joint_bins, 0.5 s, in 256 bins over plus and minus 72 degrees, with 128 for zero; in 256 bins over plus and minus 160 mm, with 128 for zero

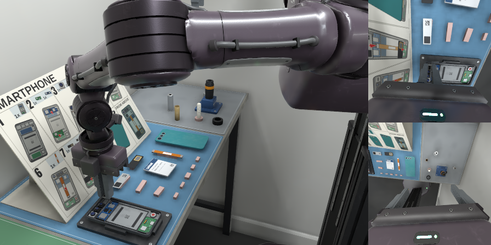R joints 1 141 26 122 -74 54 142, 365 -276 379, 0 0 -100, 0 -100 0, 110. L joints 97 33 -119 89 -65 6 44, 511 184 45, 0 0 -100, -98 20 0, 9. Torso joints 708. Base. Camera 234 730 548, 15 -86 -48, -99 -17 -1

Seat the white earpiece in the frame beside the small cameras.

128 128 128 128 128 128 128 255 127 128 128 127 129 128 127 15 128 128 128 128
